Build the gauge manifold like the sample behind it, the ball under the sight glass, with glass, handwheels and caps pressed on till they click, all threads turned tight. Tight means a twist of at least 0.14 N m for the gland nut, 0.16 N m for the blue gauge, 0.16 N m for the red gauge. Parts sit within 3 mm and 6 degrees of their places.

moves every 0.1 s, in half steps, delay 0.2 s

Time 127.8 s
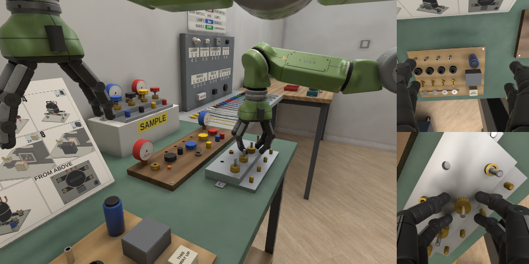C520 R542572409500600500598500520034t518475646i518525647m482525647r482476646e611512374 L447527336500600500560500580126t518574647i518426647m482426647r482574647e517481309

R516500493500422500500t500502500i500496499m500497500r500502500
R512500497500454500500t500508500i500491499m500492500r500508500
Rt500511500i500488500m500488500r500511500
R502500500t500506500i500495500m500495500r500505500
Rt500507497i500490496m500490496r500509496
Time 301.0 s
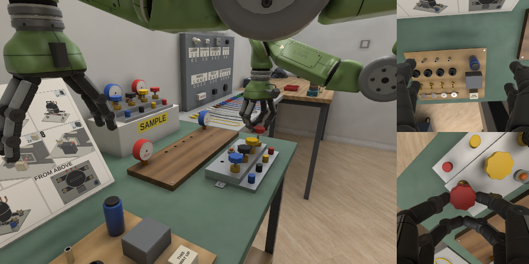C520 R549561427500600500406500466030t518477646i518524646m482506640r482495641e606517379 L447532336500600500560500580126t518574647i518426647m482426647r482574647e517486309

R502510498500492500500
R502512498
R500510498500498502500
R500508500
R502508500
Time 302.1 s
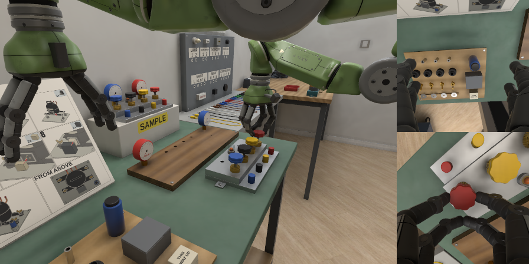C520 R549565427500600500408500462030t518477646i518524646m482506640r482495641e607518379 L447532336500600500560500580126t518574647i518426647m482426647r482574647e517486309

Rt500499500i500501500m500501500r500499500
Rt500499500i500501500m500501500r500498500
Rt500498500i500501500m500502500r500498500
Rt500498500i500501500m500502500r500498500
Rt500494500i500505500m500509502r500492502
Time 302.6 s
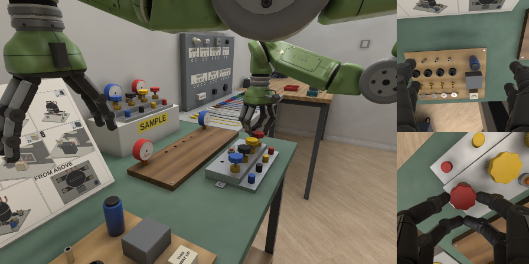C520 R549566427500600500408500462035t518475646i518526646m482508641r482493641e607518379 L447532336500600500560500580126t518574647i518426647m482426647r482574647e517486309

Rt500493500i500507500m500517504r500482504
Rt500495500i500505500m500518504r500482504
Rt500499500i500501500m500514503r500486503
R500496498t500501500m500508502r500492502
R500490498r500495501
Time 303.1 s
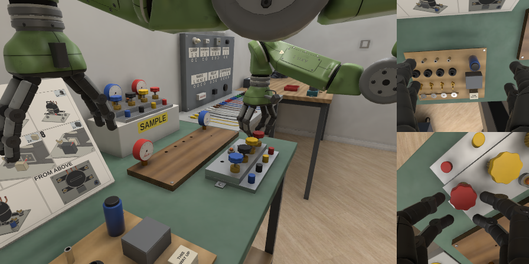C520 R549566427500600500408500462048t518468646i518532646m482525645r482476645e607518379 L447532336500600500560500580126t518574647i518426647m482426647r482574647e517486309

R502482498
R502478500m500501500
R502478500t500502500i500498500m500497500r500503500
R502484500t500508500i500492500m500492500r500509500
R502490498t500512500i500489500m500488500r500512500
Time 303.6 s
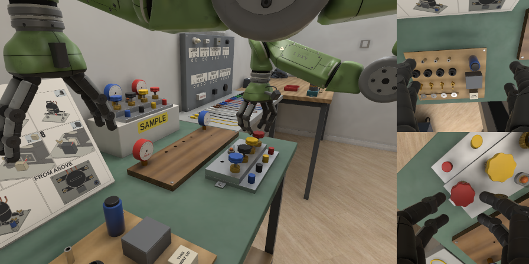C520 R549562427500600500408500462046t518469646i518531646m482530646r482470646e607517379 L447532336500600500560500580126t518574647i518426647m482426647r482574647e517486309

Rt500512500i500489500m500488500r500512500
Rt500512500i500489500m500488500r500512500
Rt500505500i500489500m500495500r500505500
Rt500505500i500495500m500495500r500505500
Rt500505500i500495500m500495500r500505500
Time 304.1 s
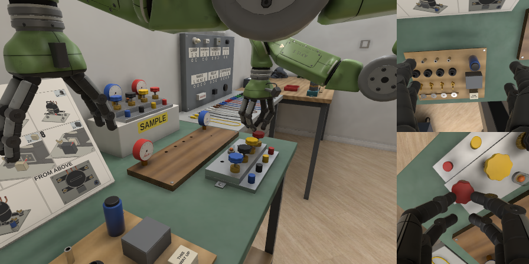C520 R549561427500600500408500462015t518485647i518517647m482515647r482485647e606516379 L447532336500600500560500580126t518574647i518426647m482426647r482574647e517486309

Ri500495500m500495500
Rt500505500m500495500r500505500
Rt500505500i500495500m500495500r500505500
Rt500505500i500495500m500495500r500505500
Rt500503499i500495498m500495498r500505498
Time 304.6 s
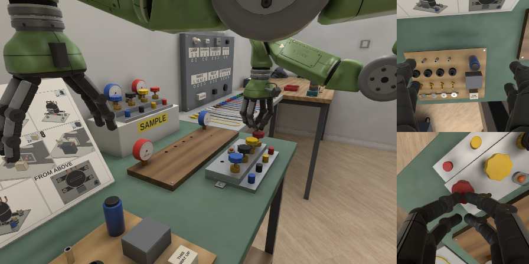C520 R549561427500600500408500462001t518492647i518509647m482508647r482492647e606516379 L447532336500600500560500580126t518574647i518426647m482426647r482574647e517486309

Rt500512494i500482491m500482491r500518491
R502504500t500507496i500489495m500489495r500510495
R502510500t500504499i500494498m500494498r500506498
R502514500
R502516500t500503499i500495498r500505498
R504520498t500508496i500488494m500488494r500512494
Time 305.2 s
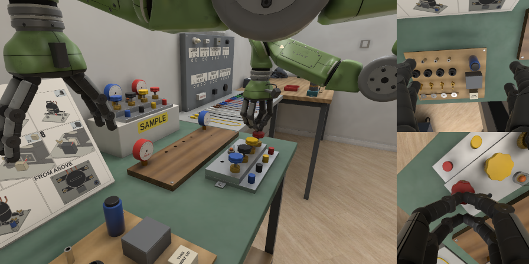C520 R549562427500600500408500462000t518495646i518507647m482506647r482494647e606517379 L447532336500600500560500580126t518574647i518426647m482426647r482574647e517486309

R504526498t500518490i500474485m500474484r500526484
R502530498t500526483i500463474m500462473r500537473
R502534498t500526484i500463474m500463473r500537473
R502536496
hold
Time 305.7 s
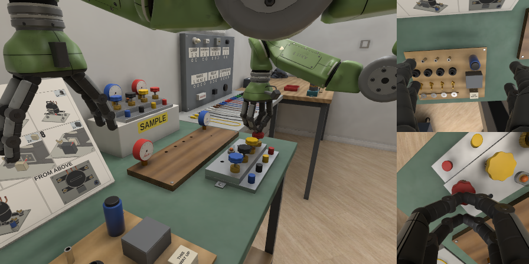C520 R549563428500600500408500462000t519496645i518506645m482505646r482495646e606517380 L447531336500600500560500580126t518574647i518426647m482426647r482574647e517486309

hold
hold
R504522496
R504508496t500524485i500464476m500464474r500536474
R502496498502500500500t500513492i500476486m500477485r500524485
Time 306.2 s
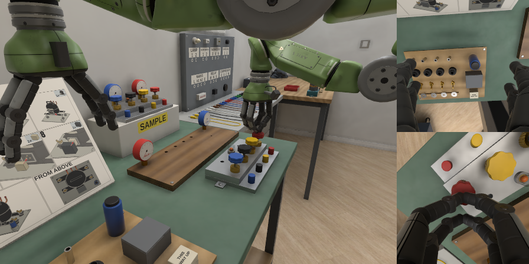C520 R548563428500600499408499462000t519496645i518506645m482504646r482495646e606517380 L447531335500600500560500580126t518574647i518426647m482426647r482574647e517486309

R502484498t500491500i500503498m500504497r500497497
R504482498t500475502i500523502m500524501r500477501
Rt500475501i500526502m500525501r500475501
Rt500483501r500479502
hold
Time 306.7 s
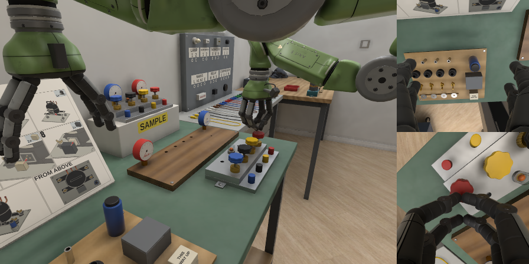C520 R548561428500600500408500461008t519486645i518510644m482510645r482490645e606517380 L446532336500600500560500580126t518574647i518426647m482426647r482574647e517486309

R500500500
hold
hold
hold
R489486511500480500500t500502500i500496500m500497500r500504500
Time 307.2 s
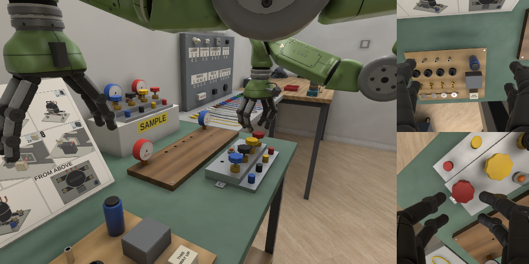C520 R549560427500600500408500462045t519469646i518531647m482530646r482469646e606516380 L447532336500600500560500580126t518574647i518426647m482426647r482574647e517486309

R474476526500458500500t500511497i500484496m500485496r500515496
R455476547502430500500t500504499i500494499m500495499r500505499
R440486562502410500500t500498501i500503501m500503501r500497501
R433490572500396500500
R433490574500394500500
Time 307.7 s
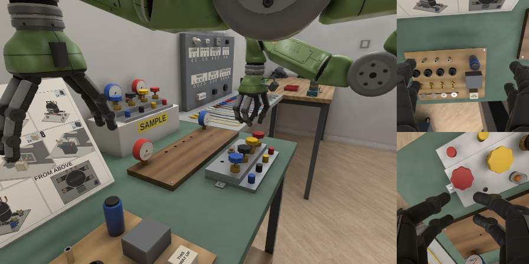C520 R544557432500600500421500438029t519476645i518521645m482522644r482479644e601514384 L447531336500600500560500580126t518574647i518426647m482426647r482574647e517486309

R435490574500394502500
R435490576502394502500
R437490576502392502500
R437490578502394502500
R437492576502396502500
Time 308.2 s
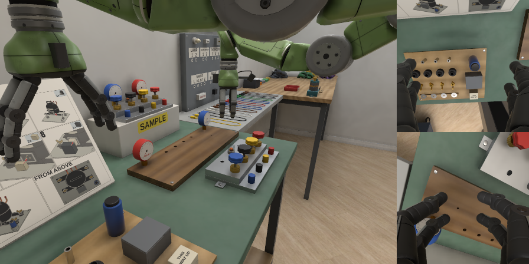C520 R526555452501600499502499400041t519471647i518528647m482529647r482472647e583504401 L447532336500600500560500580126t518574647i518426647m482426647r482574647e517486309

R439494574502400502500
R452506557502420502500
R467514540502444502500
R487514519502470502500
hold
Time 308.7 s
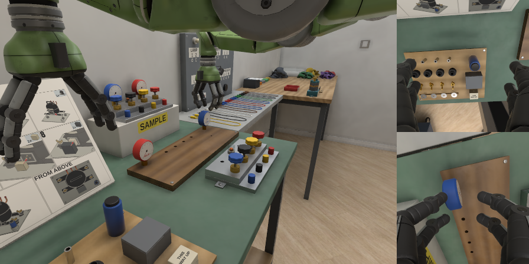C520 R510554470501600499577499437041t519471647i518529647m482529647r482472647e567487418 L446532336500600500560500580126t518574647i518426647m482426647r482574647e517486308

hold
hold
hold
hold
R500510498
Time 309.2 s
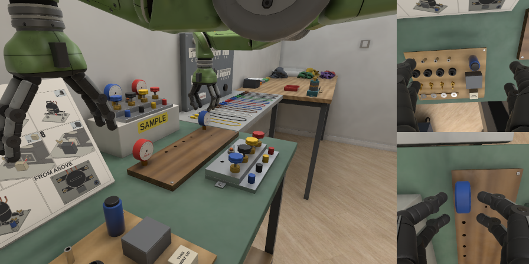C520 R509556473500600500585500447041t519471647i518529647m482529647r482472647e564484420 L447532336500600500560500580126t518574647i518426647m482426647r482574647e517486308

R502522496
R504526496
R504522496
R504520498
R502520498t500503500i500497500m500497500r500503500
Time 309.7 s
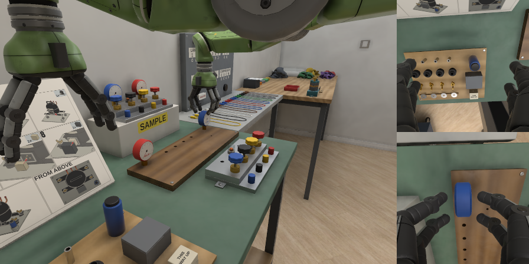C520 R508560473500600500585500447041t519471647i518529647m482529647r482472647e564484420 L447532336500600500560500580126t518574647i518426647m482426647r482574647e517486308

R502514498t500509500i500491500m500492500r500509500
Rt500512500i500487500m500488500r500512500
Rt500512500i500488500m500488500r500512500
Rt500503499i500495499m500496499r500504499
R504500496t500510495i500484493m500486494r500514494
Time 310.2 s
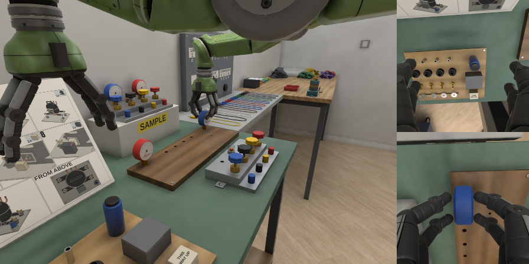C520 R508564473500600500585500447026t519479647i518521647m482522647r482479647e563484421 L447532336500600500560500580126t518574647i518426647m482426647r482574647e517486308

Rt500518491i500473486m500474487r500525487
Rt500522490i500469484m500470485r500530485
Rt500521490r500529485
Ri500471485m500472486
hold
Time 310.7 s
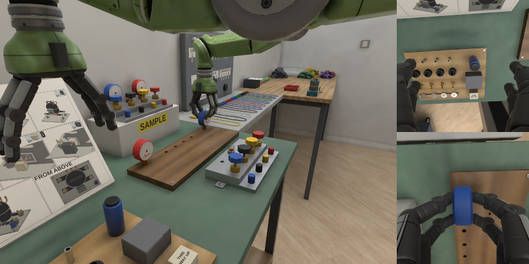C520 R508565473500600500585500447020t519482646i518518646m482518646r482482646e563484421 L447532336500600500560500580126t518574647i518426647m482426647r482574647e517486308

Rr500528486
R504494496
hold
hold
hold
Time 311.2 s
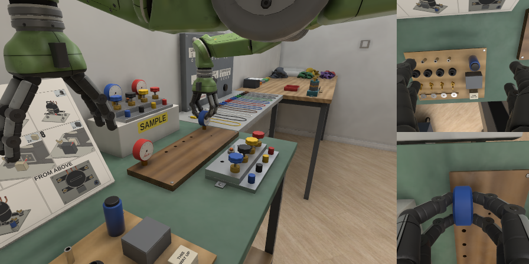C520 R508564472500600500585500447019t519482646i518518646m482518646r482483646e564484421 L447532336500600500560500580126t518574647i518426647m482426647r482574647e517486308

R504480496
R504462496
R505440488
R505430476
R507436444
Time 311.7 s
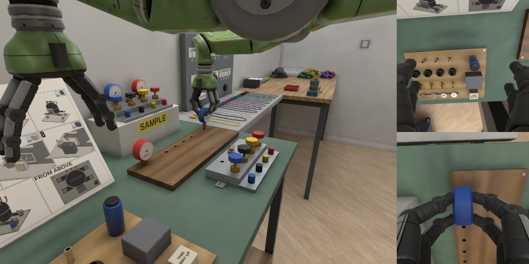C520 R509560472500600500585500447019t519482646i518518646m482518646r482483646e565485420 L447532336500600500560500580126t518574647i518426647m482426647r482574647e517486308

R511456415
R515482391
R517498385
R517508383
R515510383
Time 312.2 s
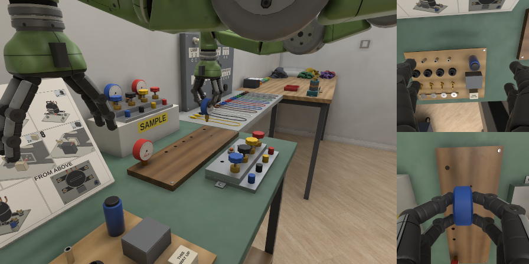C520 R511549454499600501585501447019t519482646i518518646m482518646r482483646e571493408 L447532336500600500560500580126t518574647i518426647m482426647r482574647e517486308

R515512381
R515510383
R515510383
R515510383
R517510383
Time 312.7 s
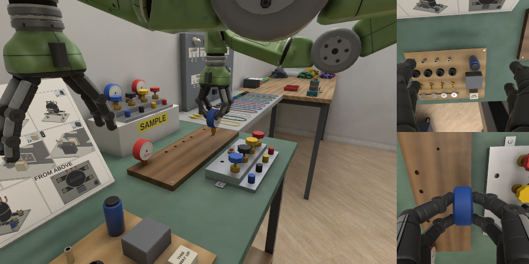C520 R515551425500600501585501447019t519482646i518518646m482518646r482483646e581502391 L447532336500600500560500580126t518574647i518426647m482426647r482574647e517486309

R517510391
R514514411
R510516434
R506510464
hold
